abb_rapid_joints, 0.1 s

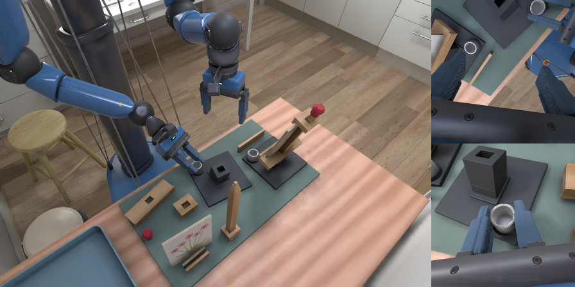R joints -33 -21 89 -58 -27 -108, 415 -103 847, 82 7 -57, 8 -100 0, 31. L joints -31 11 105 1 -109 131, 449 -8 1015, 9 -7 -99, -98 -18 -8, 94. Torso joints 817. Base. Camera 742 -450 1542, -37 51 -78, 81 59 0
T_ROB_R: MoveAbsJ [-32.8,-21.5,88.8,-58.1,-27.3,-108.1], vmax, fine, tool0;
T_ROB_R: g_MoveTo 30.9;
T_ROB_L: MoveAbsJ [-31.0,10.7,105.1,0.5,-109.2,131.4], vmax, fine, tool0;
T_ROB_L: g_MoveTo 94.0;
Set_torso [817.1];
Set_base [0.0,0.0,0.0];

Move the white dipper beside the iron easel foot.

T_ROB_R: MoveAbsJ [-32.7,-21.3,88.3,-58.6,-27.1,-107.7], vmax, fine, tool0;
T_ROB_R: g_MoveTo 45.9;
T_ROB_L: MoveAbsJ [-30.9,10.8,105.0,0.6,-109.2,131.3], vmax, fine, tool0;
